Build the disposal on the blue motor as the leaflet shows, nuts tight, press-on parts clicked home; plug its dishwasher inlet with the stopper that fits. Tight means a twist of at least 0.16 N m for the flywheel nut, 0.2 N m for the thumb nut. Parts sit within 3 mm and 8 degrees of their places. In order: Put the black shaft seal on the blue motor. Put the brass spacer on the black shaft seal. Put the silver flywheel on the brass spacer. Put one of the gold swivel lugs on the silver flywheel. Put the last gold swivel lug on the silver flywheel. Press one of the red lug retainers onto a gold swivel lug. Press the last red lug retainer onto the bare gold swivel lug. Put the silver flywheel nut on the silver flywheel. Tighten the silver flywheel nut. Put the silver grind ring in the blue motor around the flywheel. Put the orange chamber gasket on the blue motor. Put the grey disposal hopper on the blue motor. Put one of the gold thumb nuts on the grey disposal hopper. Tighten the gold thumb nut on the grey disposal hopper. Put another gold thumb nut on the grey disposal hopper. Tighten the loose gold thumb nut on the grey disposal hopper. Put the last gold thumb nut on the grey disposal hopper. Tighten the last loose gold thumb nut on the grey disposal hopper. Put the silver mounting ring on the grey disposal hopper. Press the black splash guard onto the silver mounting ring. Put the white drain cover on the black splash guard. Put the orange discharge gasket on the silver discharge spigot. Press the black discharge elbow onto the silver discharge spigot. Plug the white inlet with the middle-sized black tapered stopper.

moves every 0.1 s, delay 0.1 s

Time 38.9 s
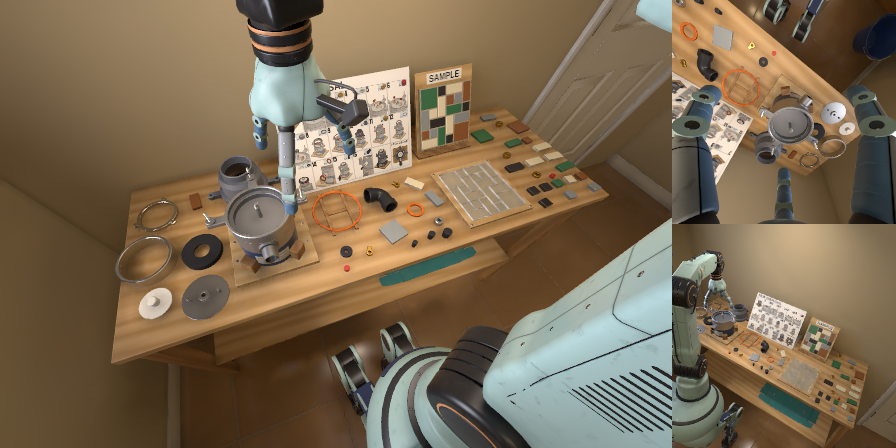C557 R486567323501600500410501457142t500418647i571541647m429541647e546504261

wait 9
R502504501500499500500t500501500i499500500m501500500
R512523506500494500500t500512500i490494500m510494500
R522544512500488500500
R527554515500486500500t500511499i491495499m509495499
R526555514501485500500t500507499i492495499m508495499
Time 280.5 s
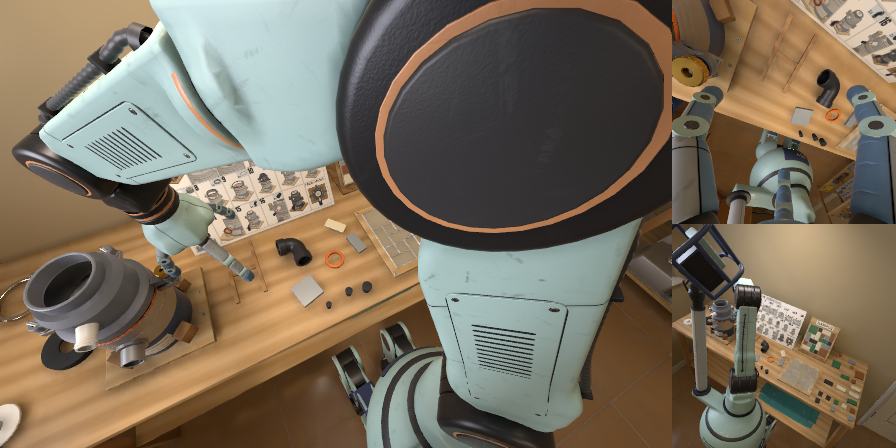C557 R446605307512599507590486542142t500419647i571541647m429541647e514513277

R473501511
R480501482t500501501
R503500467
R523501485t500496499
R524500517t500491497
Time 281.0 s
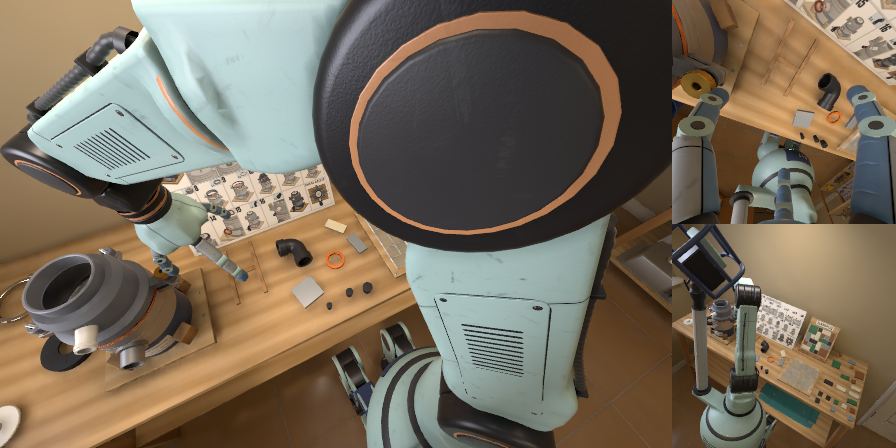C557 R443605304512599507590486542142t500423649i571541647m429541647e512514276

R498500526t500497499
R473501511
R480501482t500501500
R503500467
R523501487
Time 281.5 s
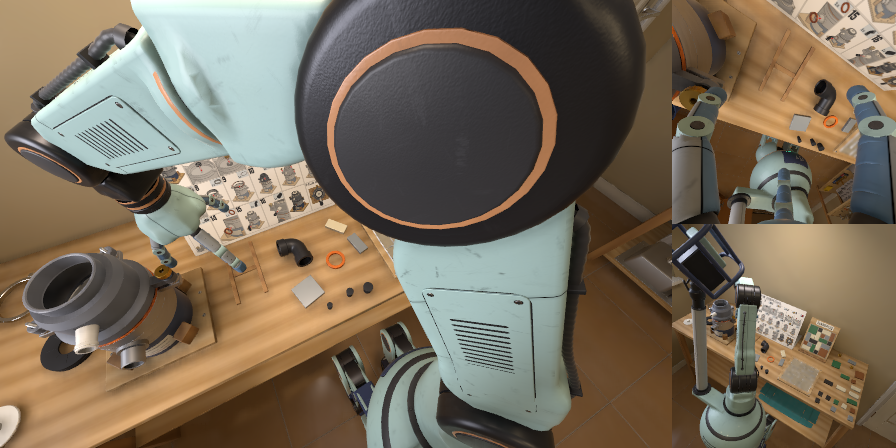C557 R441605307512599506590486542142t500426650i571541647m429541647e511516277

R524500518t500491496
R498500525t500497499
R473500510
R479501483
R503501468t500501500
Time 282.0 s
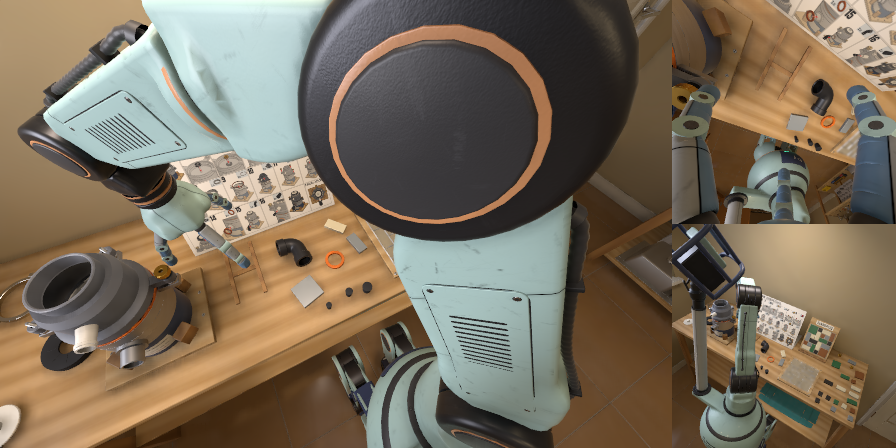C557 R440605310512599506589486543142t500418647i571541647m429541647e511516278

R524501486t500495498
R524500517t500491497
R498500525t500497499
R473501510
R480501482
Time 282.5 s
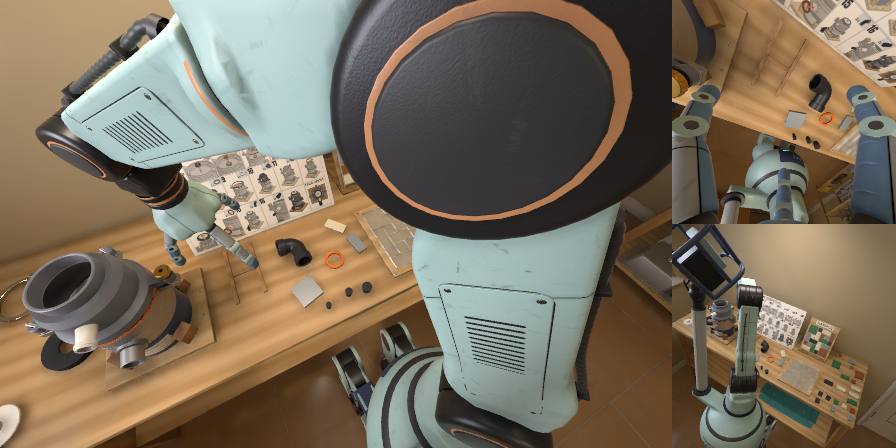C557 R443605311512599506589487543142t500417646i571541647m429541647e513514277

R503500467
R523501486
R524500517t500491497
R498500526t500497499
R473500511t500499500
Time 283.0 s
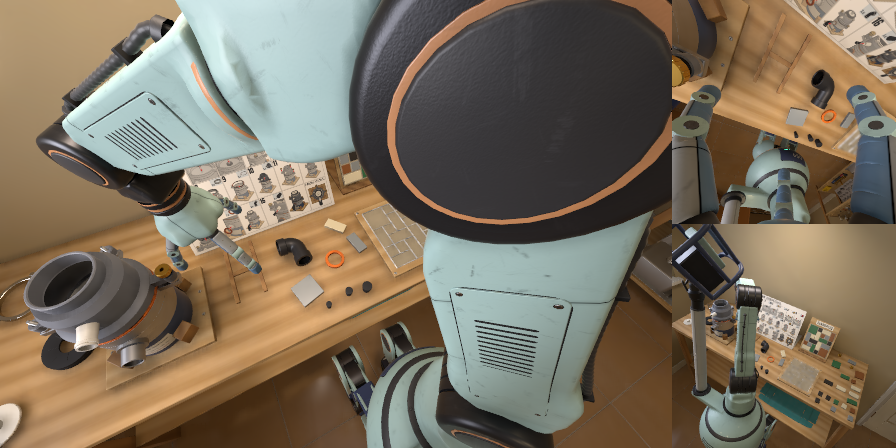C557 R447605310512599506589487543142t500417646i571541647m429541647e515513277

R480501482t500501500
R503501467
R523501486t500495498
R524499517t500491497
R498500525t500497499
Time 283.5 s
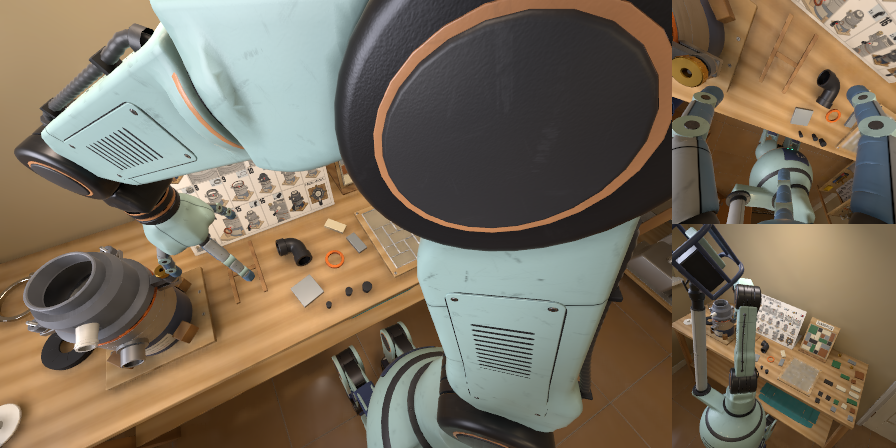C557 R446605307512599507589486543142t500419647i571541647m429541647e514513277

R473501510
R479501483t500501500
R502501468
R518501488
R518500520t500490497
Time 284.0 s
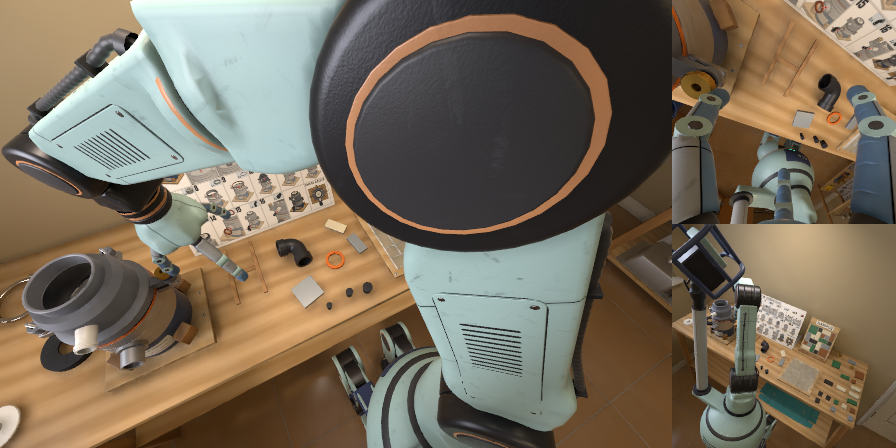C557 R442605304512599507590486542142t500423648i571541647m429541647e511515277

R511501525t500496499
R505500511t500499500
hold
hold
R484500500
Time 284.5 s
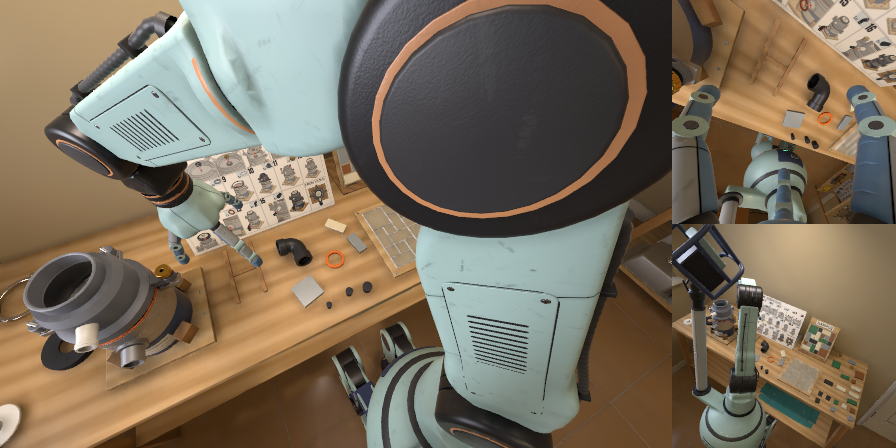C557 R447605312512599506589486543142t500417646i571541647m429541647e515514278

R472500497
R484501480500500499500
R506501467
R523501486
R523499517t500491497
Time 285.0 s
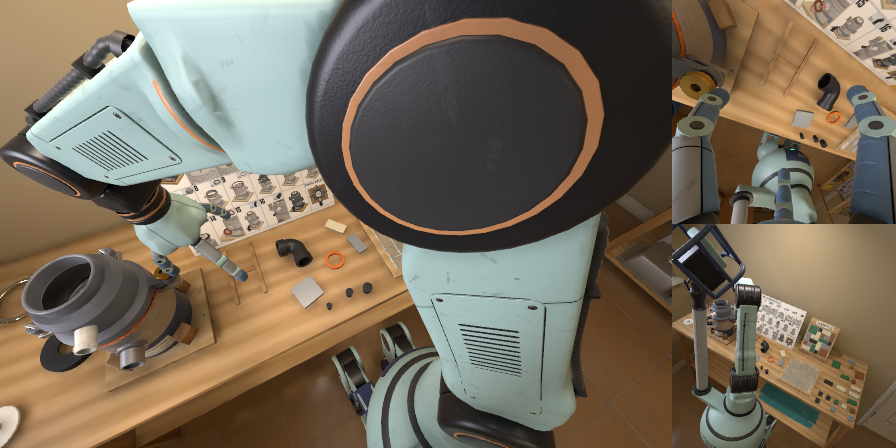C557 R443605304513599507590486542142t500423648i571541647m429541647e511515276

R498501525t500497499
R473501511
R480501483t500501500
R503500467t500501500
R524501485
